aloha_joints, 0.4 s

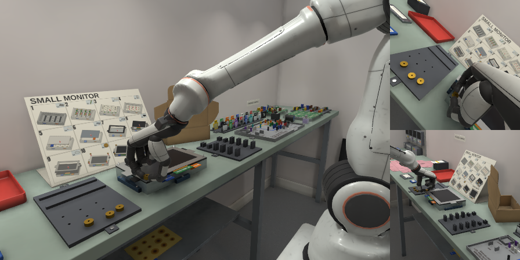R joints -22 -11 129 -19 27 11, 524 186 40, 5 1 -100, 97 24 5, 4, tips 25 49 154, 26 84 156, 9 64 89, -14 61 79, -31 59 72. Torso joints 355. Base. Camera 11 531 339, 66 -71 -25, -73 -68 -2
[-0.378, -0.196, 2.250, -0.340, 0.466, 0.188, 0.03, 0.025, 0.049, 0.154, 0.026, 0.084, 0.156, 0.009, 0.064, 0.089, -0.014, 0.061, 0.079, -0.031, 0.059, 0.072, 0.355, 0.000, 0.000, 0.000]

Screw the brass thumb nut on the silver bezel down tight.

[-0.516, -0.164, 2.218, -0.884, 0.706, 0.909, 0.00, 0.025, 0.053, 0.152, 0.026, 0.080, 0.154, 0.009, 0.064, 0.089, -0.014, 0.061, 0.079, -0.030, 0.059, 0.072, 0.355, 0.000, 0.000, 0.000]
